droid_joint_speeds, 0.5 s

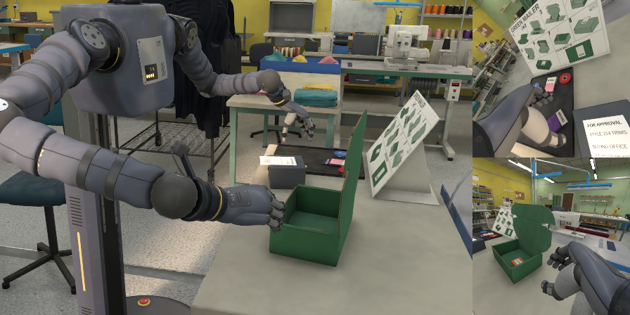R joints 36 72 -54 90 -33 41 133, 519 -300 183, -2 66 -75, 86 40 32, 34, tips 15 22 124, 21 71 125, 4 72 125, -12 72 122, -27 74 109. L joints -10 53 0 127 20 -88 66, 419 406 126, 0 -1 -100, -77 -64 0, 75, tips 15 -1 125, 21 -91 126, 4 -92 125, -12 -92 122, -27 -93 108. Torso joints 761. Base. Camera 769 -1064 591, -34 88 -34, 93 37 2

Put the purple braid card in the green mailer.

[0.00, 0.00, 0.00, 0.00, 0.00, 0.00, 0.00, 0.65, 0.000, 0.000, 0.000, 0.000, 0.000, 0.000, 0.000, 0.000, 0.000, 0.000, 0.000, 0.000, 0.000, 0.000, 0.000, -0.41, 0.00, 0.32, -0.20, -0.02, 0.31, 0.04, 0.22, 0.000, 0.000, 0.000, 0.000, 0.000, 0.000, 0.000, 0.000, 0.000, 0.000, 0.000, 0.000, 0.000, 0.000, 0.000, -0.001, 0.000, 0.000, 0.000]
